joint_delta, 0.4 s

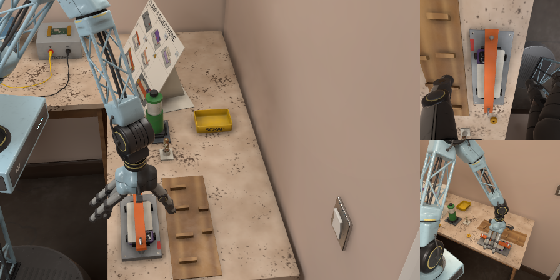R joints -19 28 -35 133 36 28 124, 515 -85 937, 0 1 -100, -98 -20 0, 152, tips 0 -92 176, 30 125 157, 0 90 179, -30 125 157. Torso joints 543. Camera 750 -1173 2114, -3 77 -64, 100 7 4

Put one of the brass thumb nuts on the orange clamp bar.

R458415498520372522480478t500516500i500500500m500485500r500500500
